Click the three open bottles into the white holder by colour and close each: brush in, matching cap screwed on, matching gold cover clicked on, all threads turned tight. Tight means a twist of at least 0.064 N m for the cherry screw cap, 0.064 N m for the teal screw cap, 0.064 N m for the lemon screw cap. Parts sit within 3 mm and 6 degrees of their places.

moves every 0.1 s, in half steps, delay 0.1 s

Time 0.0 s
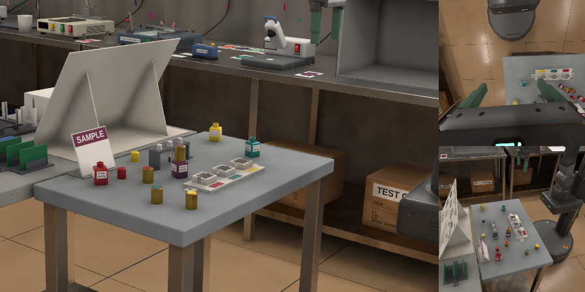C515 R565553695500600500447500415110e636474640

hold
B504503500
B514512500
B526522500
B533529500
B534530500
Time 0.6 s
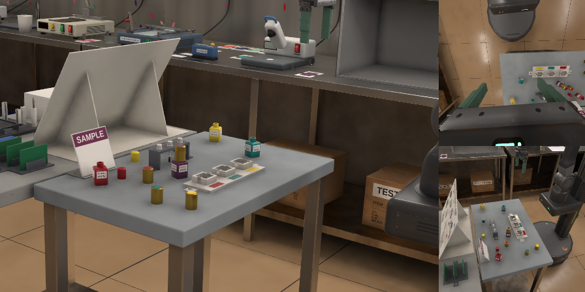C515 R556552694500600500447500415110e629474639

B528524500
B516514500
hold
hold
R504498500
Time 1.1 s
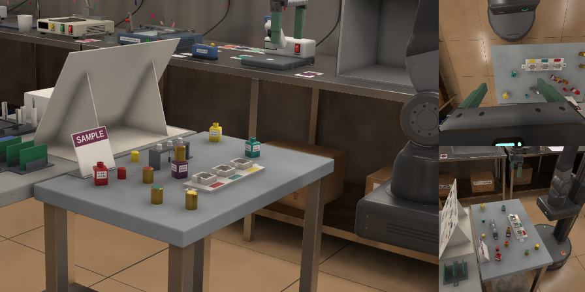C515 R542553691500600500447500415110e613474636

hold
hold
hold
hold
R479508523500496500460
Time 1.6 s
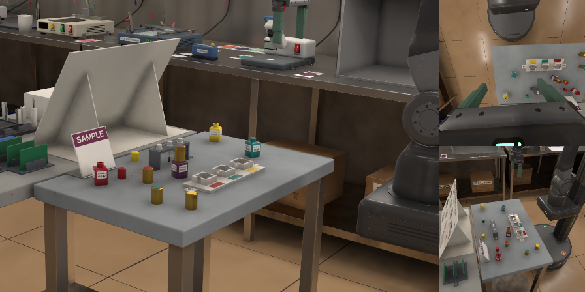C515 R542553692500600500447500415110e614474636

R456520548500490500460
R439534567500488500460
R433542574500490500460
R433550574500490500470
R435556571500490500500
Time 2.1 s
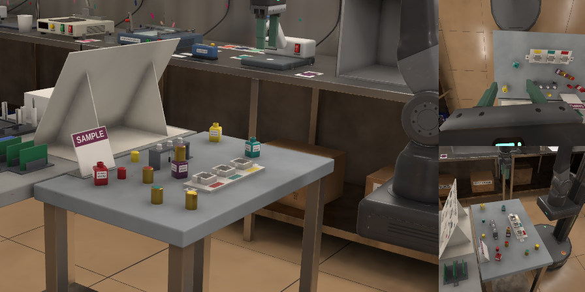C515 R528560707500600500454500411051e598476646

R438562568501490502500
R439568567503488501500
R444574561503488501500
R448578555501490502500
R453584551501490502500
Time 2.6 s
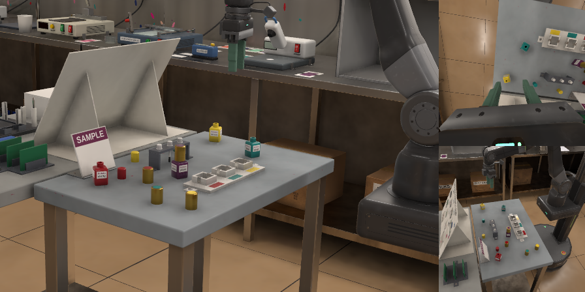C515 R511579724500600500464500407046e575486662

R458590548500490500500
R465598538500490500500
R474600529503488501500
R485584516503488501500
R494564507501490502500
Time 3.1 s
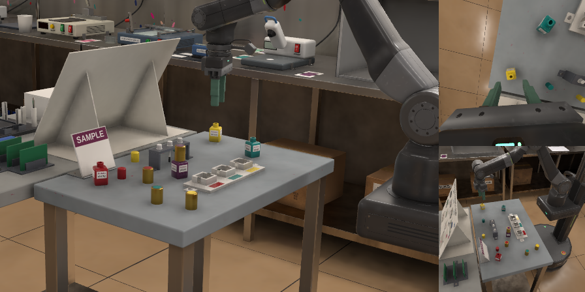C515 R501605735501600500474500404046e559501675

R500534500
R502510499
hold
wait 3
R503496497
hold
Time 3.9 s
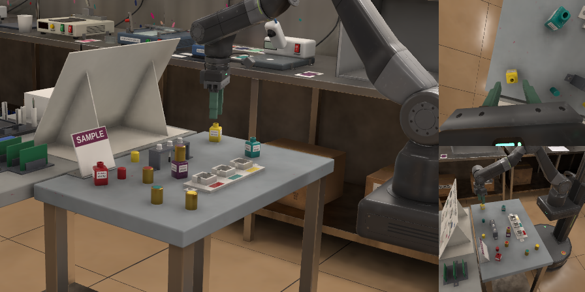C515 R501611736500600500477500403046e556505678

hold
hold
R502516499500498500500
R502534499
R502544499
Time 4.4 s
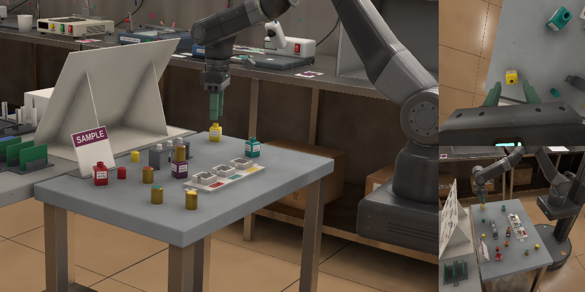C515 R501614736500600500478500403046e555505678

R501540497
R501532497
R501524497500500500460
R502512499502500499460
R500504500502500499460
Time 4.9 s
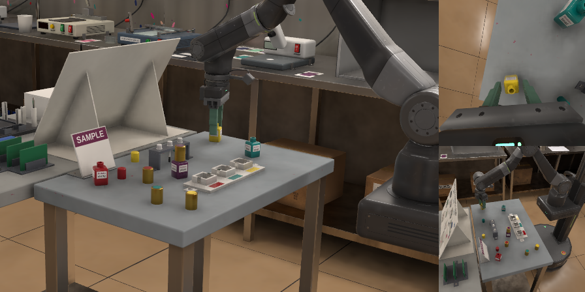C515 R501623736500600500478500403046e552509680

hold
R502498499500498500461
hold
hold
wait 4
R502468489500508500500
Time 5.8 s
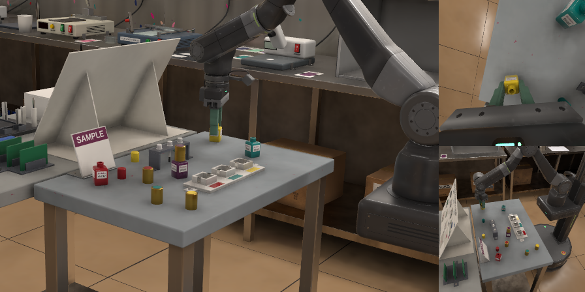C515 R501623736500600500478500402029e552510680

R506440475500514500500
R513436444500514500500
R520450416500514500500
R523462400500514500500
R525474393498514501500
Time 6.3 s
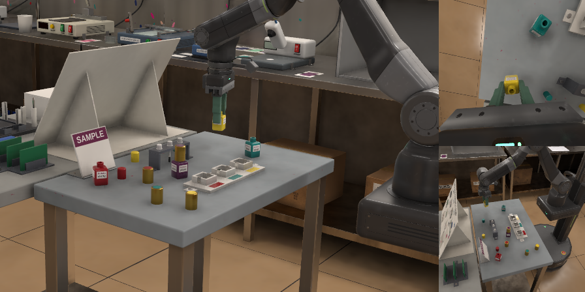C515 R504612725500600501468501405029e558500671

R524486391498514501500
R524492391500516500500
R526496390499516498500
R526502392499514498500
R525510395498514501500
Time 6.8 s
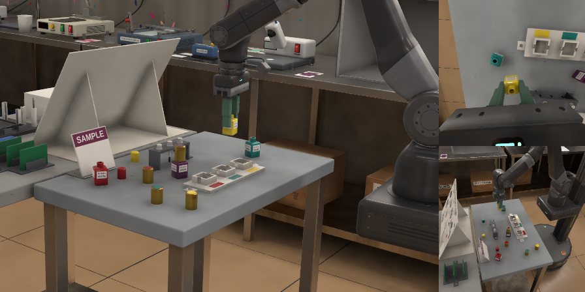C515 R510608695500600501455501411029e567488654

R524518397498514501500
R520526420500514500500
R513530448500514500500
R508520476
R504506492
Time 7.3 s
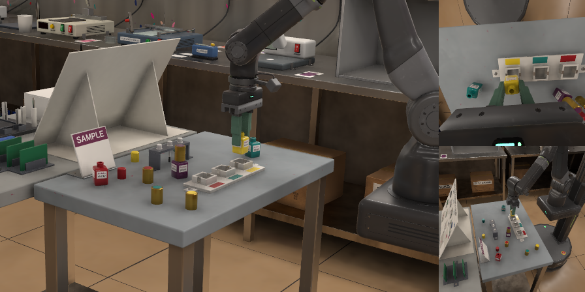C515 R516614672500600501443501417029e570485644

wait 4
R503498501
hold
hold
hold
R503506501500502500500
R503516501
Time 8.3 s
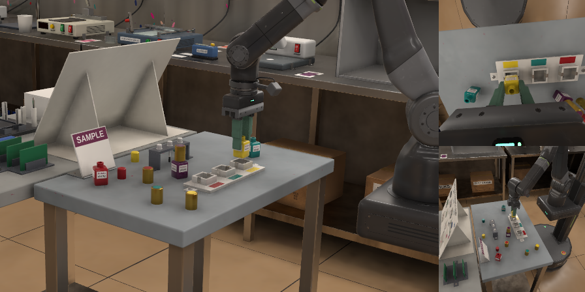C515 R516615672501600500443500418029e569486644

R503522501
R502524499
R502524499499500503500
R502524499
R502522499
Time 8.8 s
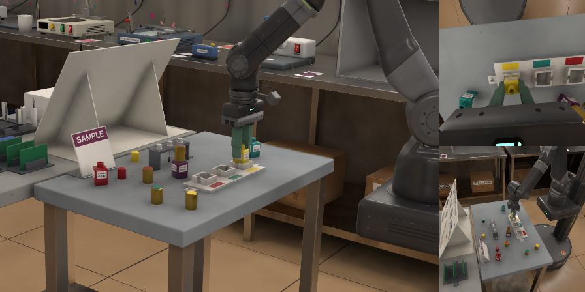C515 R516621672500600500442500418029e565488645

R500526500
R500528500
hold
hold
hold
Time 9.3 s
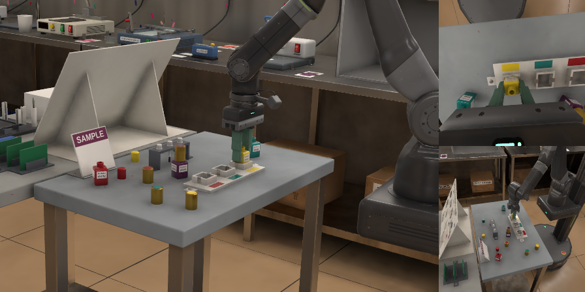C515 R516622672499600500442500418030e564489645

R502510499
R502500499
R502496499
hold
hold
hold
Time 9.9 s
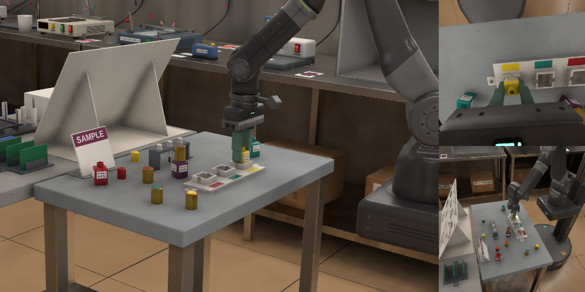C515 R516622672499600500442500418029e564488645

hold
hold
R502498499499500498512
hold
R502500499
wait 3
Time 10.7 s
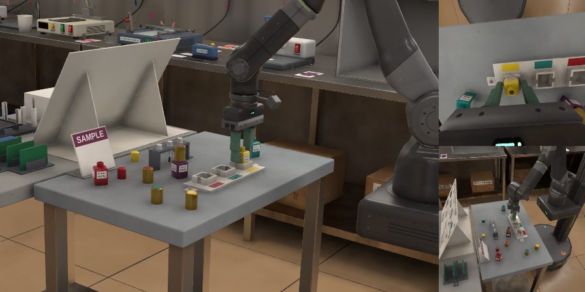C515 R516622672500600500442500418041e564489645

R502468499500508500505
R503436503500516500500
R508418523501518502500
R515420546500518500500
R522442571500518500500
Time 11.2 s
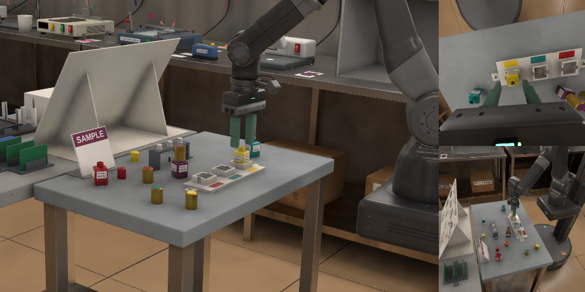C515 R517611674500600500435500424046e572484644

R528470588500518500500
R530500598500518500500
R528522592500518500500
R520538567502518499500
R513542536502518499500
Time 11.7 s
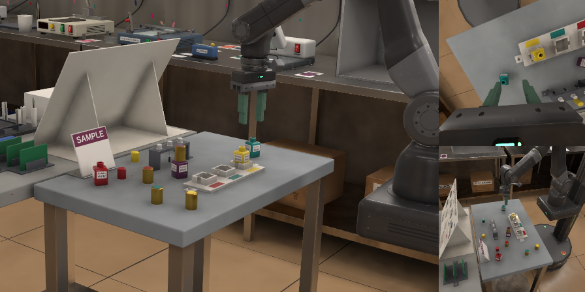C515 R523605697499600499423499436046e576484654

R507528512
R503510503500504500500
hold
hold
hold
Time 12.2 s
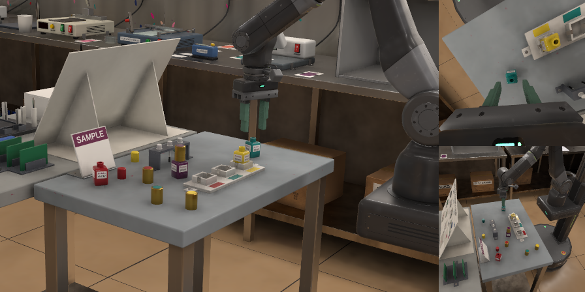C515 R525611702500600500418500443046e573486658

hold
R501498497
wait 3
R501516497500498500500
R504534499502496499500
R502544499502496499500
R502540499
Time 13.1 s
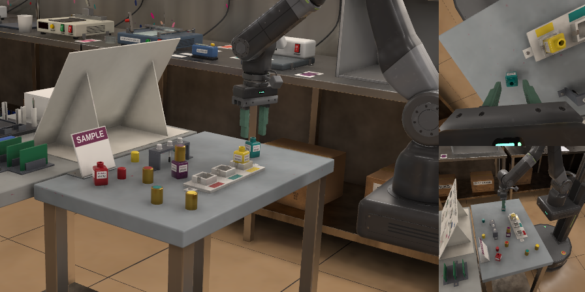C515 R525616701500600500419500442046e570488659

R502532499
R502522499500500500460
R502514499500500500460
R502506499500500500460
hold
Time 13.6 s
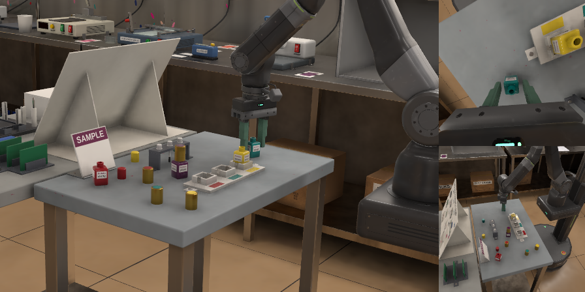C515 R525623701500600500419501441046e565491662

R501498497501500502460
R501498497501500502490
R502498499500500500490
R500498500500500500490
hold
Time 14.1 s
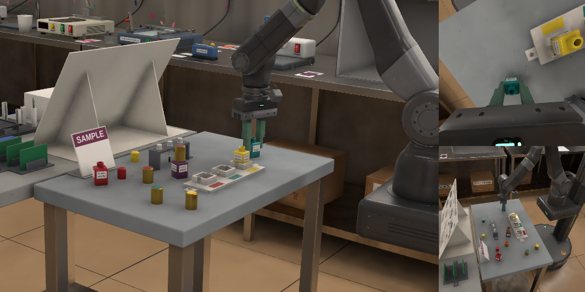C515 R525623701500600500419500441029e565491661

R502498499
hold
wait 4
R501464497500494500500
R498432490500488500500
R487420464500486500500
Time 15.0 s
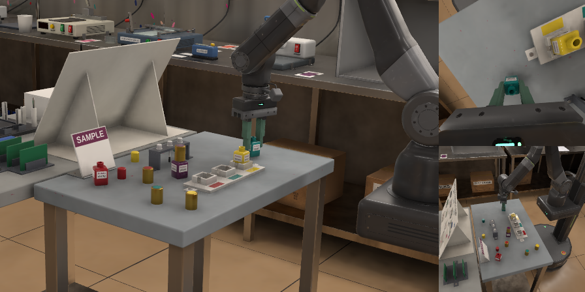C515 R525621701500600500420500440029e567490661

R472428436500486500500
R461446412500486500500
R459466400498486501500
R457486394498486501500
R455502395500486500500
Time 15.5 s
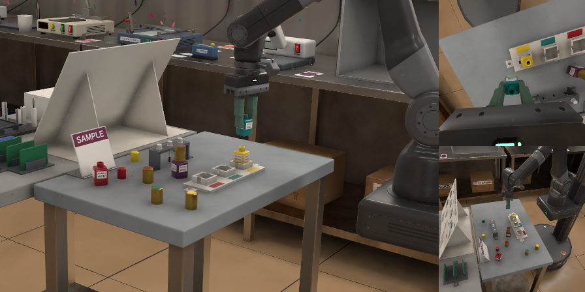C515 R517605683500600501429500430029e576483647

R456520399500486500500
R459534406498486501500
R473546431498486501500
R484548461498486501500
R494532485
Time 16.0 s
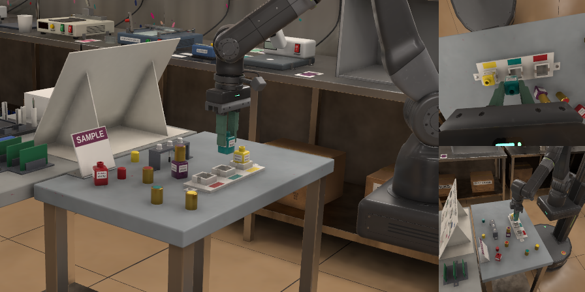C515 R507611658500600501439501421029e568486637

hold
hold
hold
R503498501500498500500
hold
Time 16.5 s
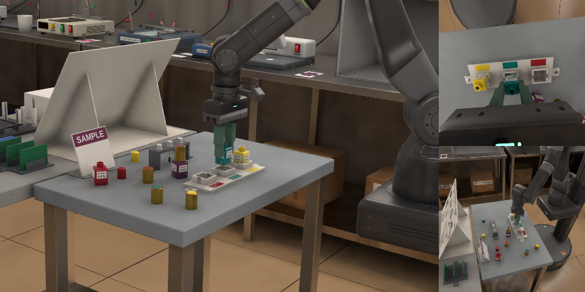C515 R506615656500600500442500419029e565488637

R503502501
R503510501
R502518499
R502524499
R502526499
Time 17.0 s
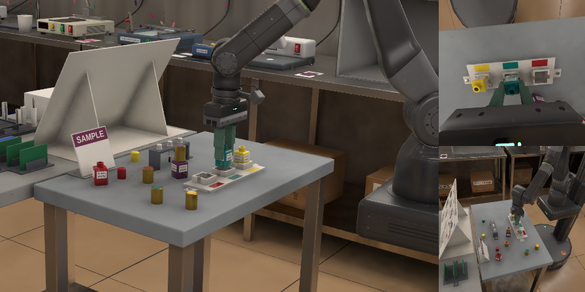C515 R506617656500600500442500418029e563488637

R502524499
R502522499
R502524499
R502528499
hold
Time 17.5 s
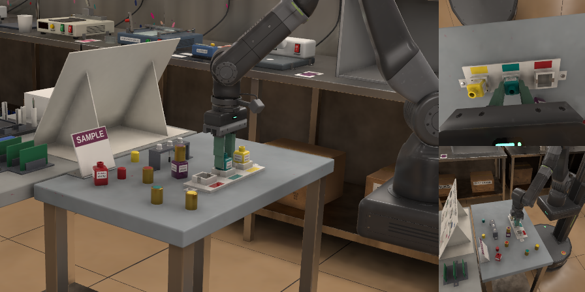C515 R506622656500600500442500418029e560490637

hold
hold
hold
R501510497
R501500497
R501496497
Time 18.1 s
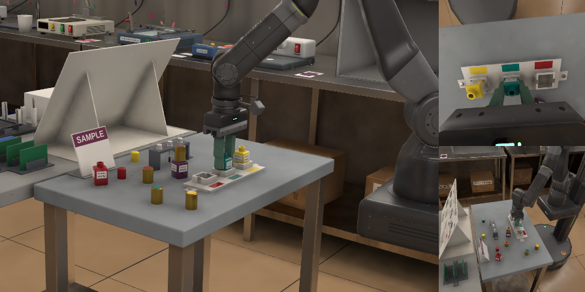C515 R506622656500600500442500418029e560491637

hold
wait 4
R501498497500500500512
hold
R501500497
hold
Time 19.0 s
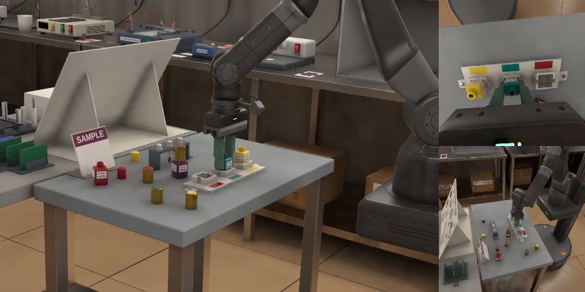C515 R506622656500600500442500418029e560491637

hold
hold
R503498501
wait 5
R503498501
R503498503
hold
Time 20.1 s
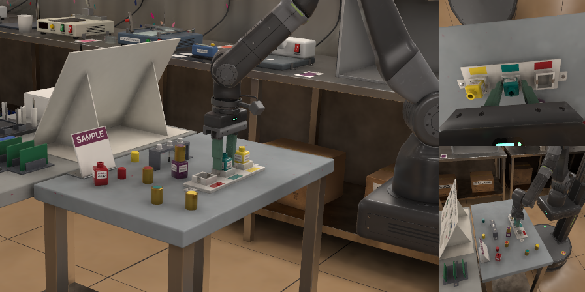C515 R506622656500600500442500418041e560491637

hold
hold
R502470499500460500505
R499442498500420500500
R485430495500406500500
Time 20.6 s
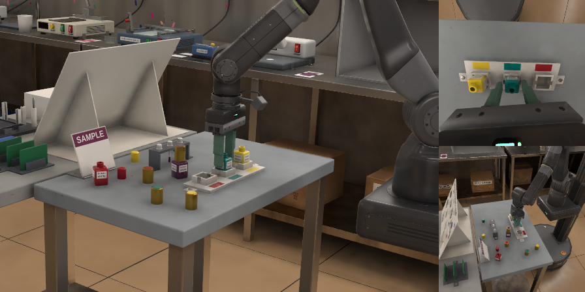C515 R506618656500600500460500408041e561490637

R467434491499404498500
R439452484499404498500
R420474478500404500500
R410488476500404500500
R409492474500404500500
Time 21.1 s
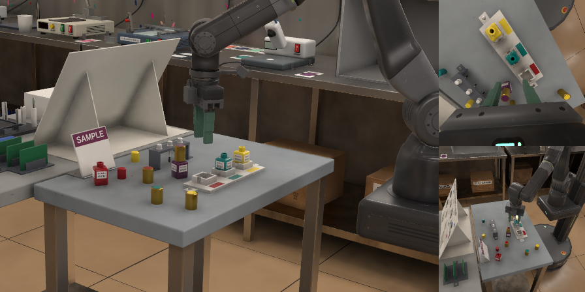C515 R491606652500600500547500412046e563489635

R410496476500406500500
R410498476499404503500
R410498476499404503500
R410500476501404502500
R410504476500404500500
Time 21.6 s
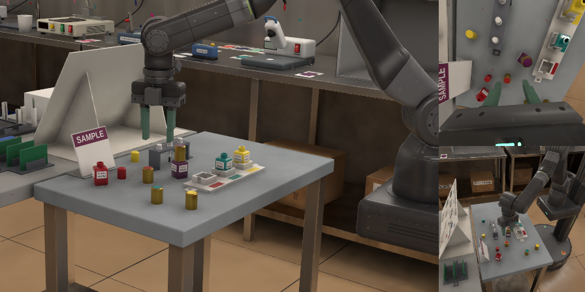C515 R466605645500600500598500482046e547500632

R410508476500412500500
R413512477499444503500
R417516477499480503500
R434520482
R457524486
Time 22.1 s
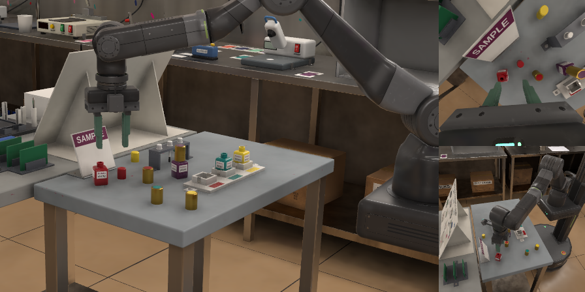C515 R442609638501600500594499533046e530518628

R481514494
R496504500
hold
hold
R503514501500498500500
R503532501500494500500
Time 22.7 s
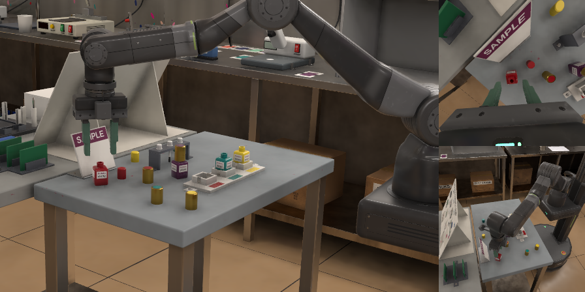C515 R437612637500600500594500533046e526526627

R502542499
R502540499
R504532500
R503522501500500500460
R503512501500500500460
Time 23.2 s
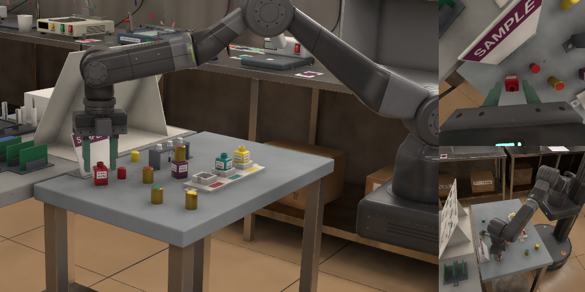C515 R437622637500600500594500535046e524529627

R502504499501500502460
hold
R503496501500500500500
R503498501500500500470
hold
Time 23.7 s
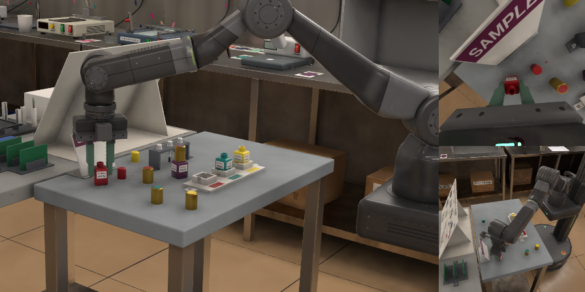C515 R437623637500600500594500535030e523530627

hold
hold
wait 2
R509464501500490500500
R518426502500482500500
R539404503500478500500
